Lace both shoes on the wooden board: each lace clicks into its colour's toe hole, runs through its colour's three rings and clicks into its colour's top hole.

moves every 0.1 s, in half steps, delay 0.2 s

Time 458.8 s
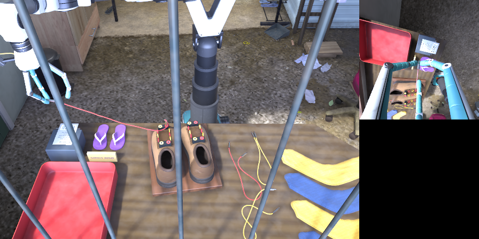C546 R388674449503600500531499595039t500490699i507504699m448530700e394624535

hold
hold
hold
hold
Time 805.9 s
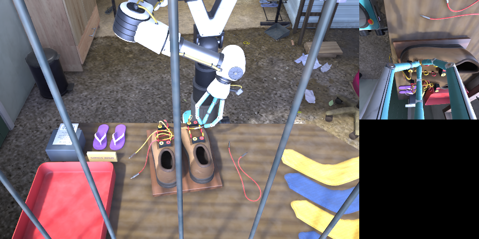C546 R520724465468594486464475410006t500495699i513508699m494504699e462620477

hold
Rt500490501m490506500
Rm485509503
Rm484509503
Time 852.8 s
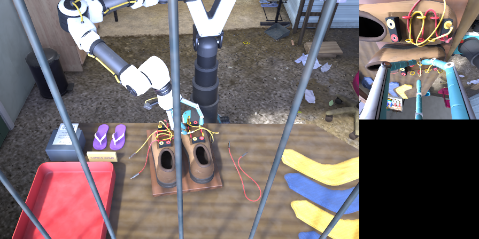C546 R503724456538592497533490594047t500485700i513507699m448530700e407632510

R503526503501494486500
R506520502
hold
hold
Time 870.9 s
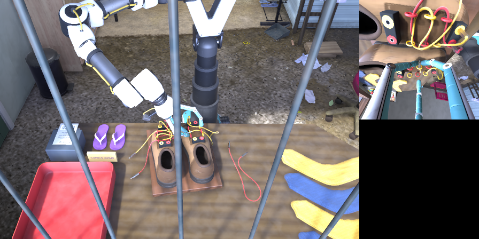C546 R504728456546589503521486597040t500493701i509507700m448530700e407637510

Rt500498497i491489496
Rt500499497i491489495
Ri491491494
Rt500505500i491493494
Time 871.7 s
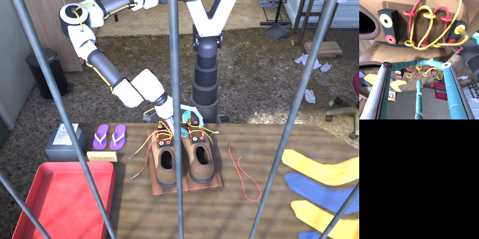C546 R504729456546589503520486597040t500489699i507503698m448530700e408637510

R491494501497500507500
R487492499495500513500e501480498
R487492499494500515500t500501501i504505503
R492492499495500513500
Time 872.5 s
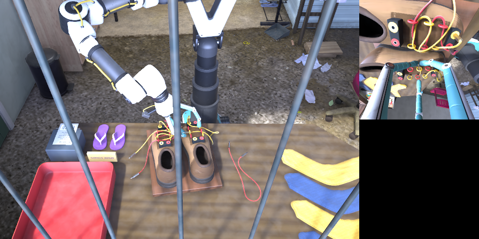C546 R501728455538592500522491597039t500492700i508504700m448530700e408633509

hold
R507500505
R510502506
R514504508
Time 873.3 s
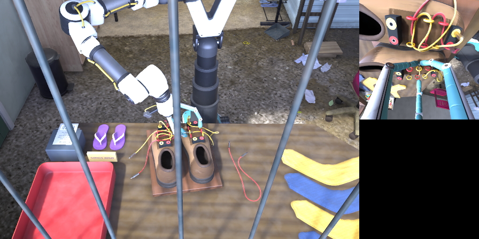C546 R503729456538593500522491597039t500492700i508505700m448530700e409633508

hold
Rt500493500i506503500
hold
hold
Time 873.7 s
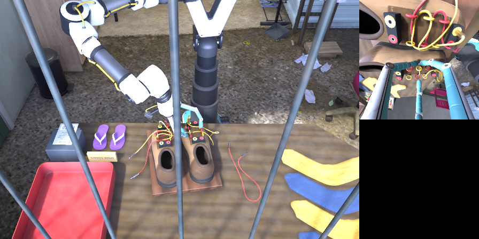C546 R503729456538593500522491597041t500490700i509505700m448530700e409633508

Ri501501500
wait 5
R505494504500502500500
R507492505501502498500
R509490505501502496500
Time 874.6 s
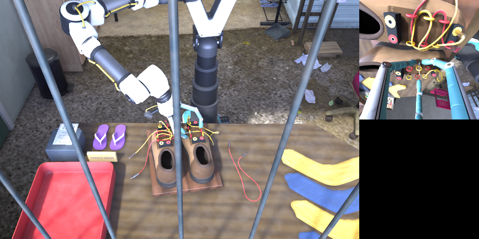C546 R503729456538593500522491597048t500485700i513508700m448530700e409633508

R510490506501502496500
hold
hold
hold
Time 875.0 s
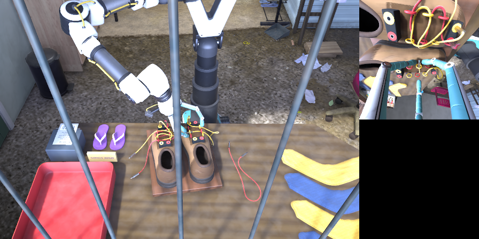C546 R504728457540592500523490597048t500485700i513508700m448530700e409633508

hold
Rt500507500i494497500
hold
Rt500505500
Ri498498499
Rt500502499i497496498
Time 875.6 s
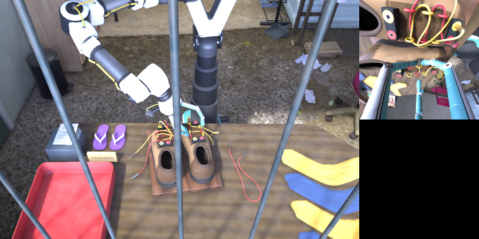C546 R505728457540592500523490597041t500490700i509506700m448530700e409633508

Rt500503499i496495498
Rt500504499i495494498
Ri495494498
Rt500505498i495493498
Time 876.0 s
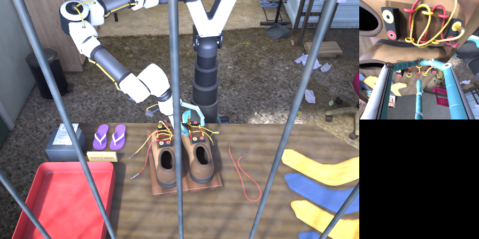C546 R505728457540592500523490597040t500491700i508505700m448530700e409633508

hold
hold
Rt500488500i503502500
Rt500489500i505503500
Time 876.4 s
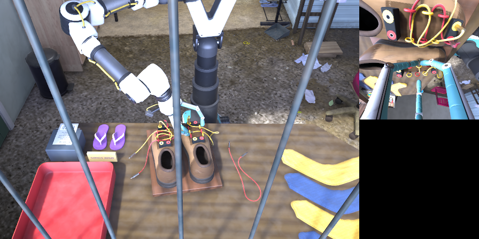C546 R505728457540592500523490597039t500491699i508505700m448530700e409633508

Rt500489500i506504500
Rt500499500i502502500
Rt500503500i499500500
Rt500505500i498499500
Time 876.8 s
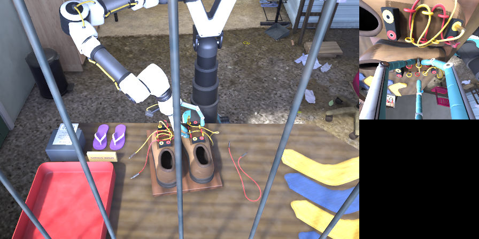C546 R505728457540592500523490597051t500479699i513508700m448530700e409633508

hold
Rt500502500
hold
hold
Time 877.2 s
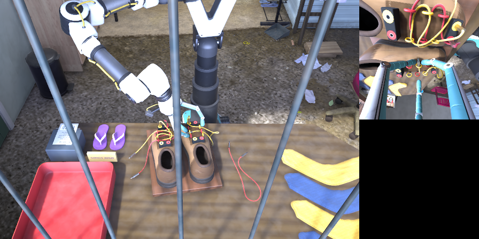C546 R505728457540592500523490597046t500484699i511507700m448530700e409633508

R504500500500496506500
R505500498498492510500
R505500498498490510500
hold
hold
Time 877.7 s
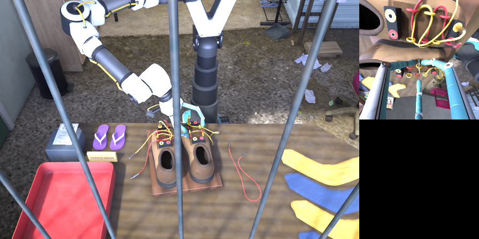C546 R505728456536593501520491598046t500485699i511507700m448530700e411632506

R501498503
hold
hold
Rt500507500i496497500
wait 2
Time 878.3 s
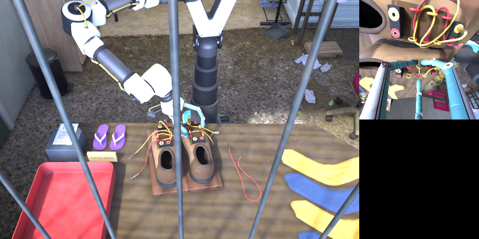C546 R505728456535594501519491598044t500486699i510506700m448530700e411632505

hold
Rt500503500i497497498
Rt500504500i496496498
Rt500505499i495495497
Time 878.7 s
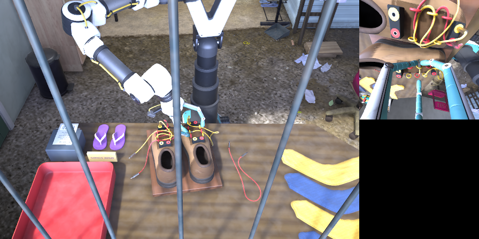C546 R505728456535594501519491598040t500490700i508505700m448530700e411632505

Ri495494497
Rt500505498i495493497
hold
hold
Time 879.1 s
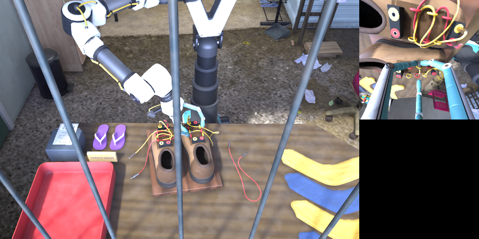C546 R505728456535594502519491598039t500491700i508505699m448530700e411632505

R499496502
R494492500500502500500
R488492498500504500500
R484492496500506500500
R484494498500506500500
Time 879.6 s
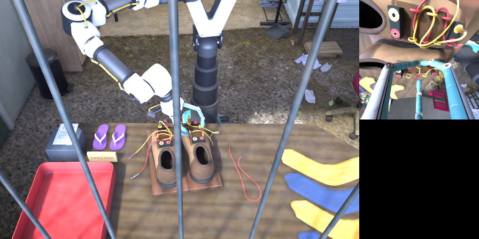C546 R504728456535594501519491598039t500492700i508505699m448530700e411632506

R484494498500506500500
hold
hold
hold
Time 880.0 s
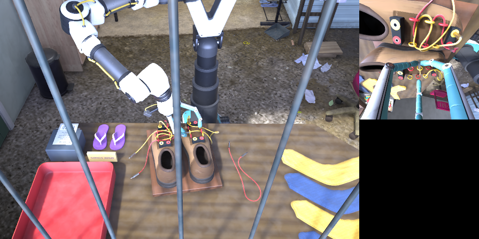C546 R501727455535594500522491597039t500492700i508505699m448530700e409632508

hold
R496498500
R490498498
R485500494
R481498493
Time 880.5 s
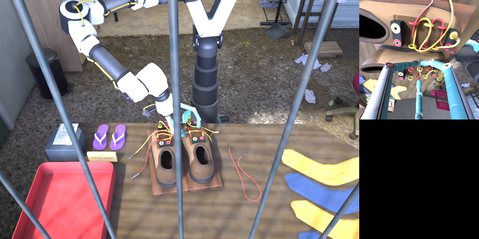C546 R500727455535594500523491597039t500492700i508505699m448530700e409632508

R479494494499500502500
R480484496500502506500
R487466501502506518500
R495448507503512531500
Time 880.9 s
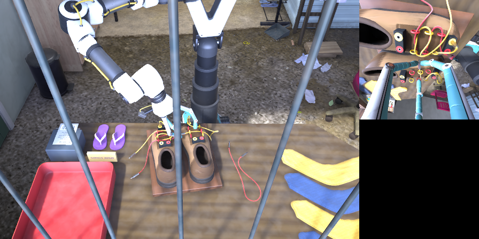C546 R496727453534594500523492597039t500492700i508505699m448530700e408632510

R501436509503514542500e539438459
R501430509504516545500e550434453
R491426507500514543500e544436464
R481424505500510539500e532442478
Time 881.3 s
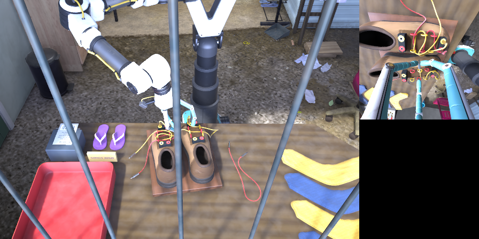C546 R494718454515599500531495595039t500492700i508505699m448530700e413623504

R464420503498506532500e517450496
R453418499499500525500e500458511
R445416498498496521500e489462522
R441414497498494516500
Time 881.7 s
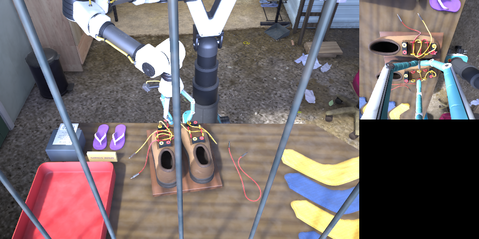C546 R488705454496600498536503593039t500492700i508505699m448530700e417614502

R439414496498494516500
R438414495498494516500
R440414494498494516500
R442418495498494516500
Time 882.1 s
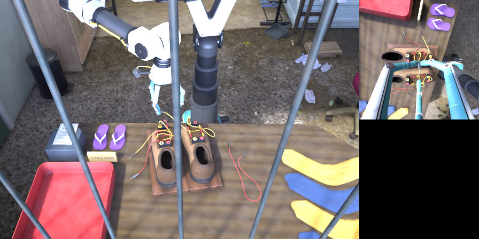C546 R477691453487599497532507594039t500492700i508505699m448530700e415609507

R452432496499496514500
R466448500
R483470500500498506500
R493484502
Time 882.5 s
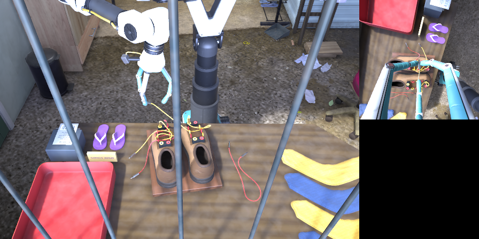C546 R467680451479598495529511595039t500492700i508505699m448530700e413606510

hold
R501496503499500502500
hold
hold
hold
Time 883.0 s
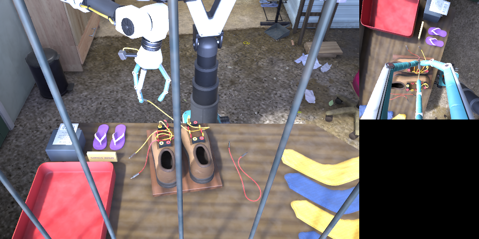C546 R466678451478597495528511595039t500492700i508505699m448530700e413605510

hold
R495488502
R487478501
R475464499e486494520
R467454498
R465448495500498500500
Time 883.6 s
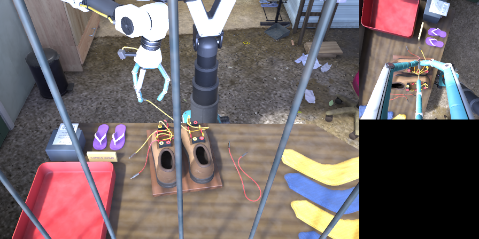C546 R464676451478597495528511595039t500492700i508505699m448530700e412604512

R476450489502494501500
R519462467507478503500
R567478442512460502500
R606490425516446504500
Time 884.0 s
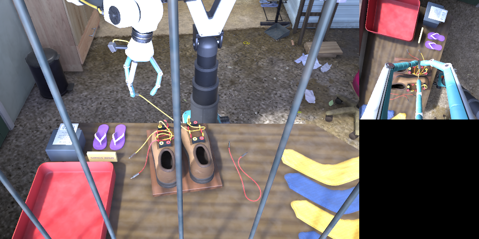C546 R459668449478597495526511596039t500492700i508505699m448530700e412602513

R621496420518440503500e608478411
R625498433518440503500e609484418
R623502447517440500500e605492427
R624508467517440500500
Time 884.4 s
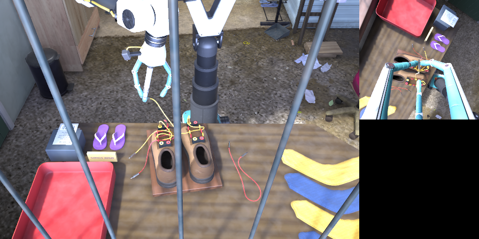C546 R475667438477597498497501600039t500492700i508505699m448530700e430598498

R624514484518438498500
R628520507518438498500
R630524525516438498500
R630528542516440498500
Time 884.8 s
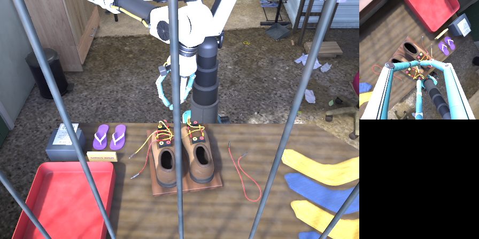C546 R496669432477597501462490592039t500492700i508505699m448530700e447598488

R632530553518440498500
R630532557518440498500e580514471
R630534557519440496500e584516472
R621540558519440496500
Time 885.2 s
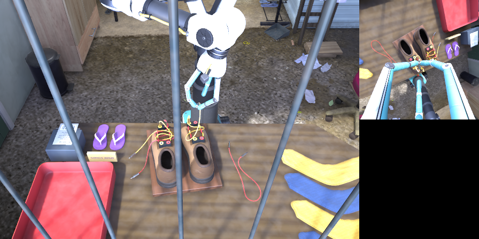C546 R518674439477597503433482572039t500492700i508505699m448530700e460600483

R608548559519440495500
R588562560519440495500
R571572560519440495500
R549586562519440495500
